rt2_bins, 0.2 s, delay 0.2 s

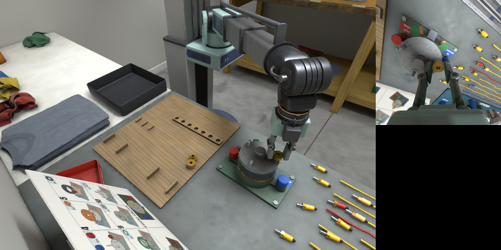R 662 -559 122, 0 0 -100, 84 54 0, 27. Camera 762 -977 581, -53 51 -68, 73 68 -6

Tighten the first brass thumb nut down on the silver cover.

0 128 128 128 129 127 43 207
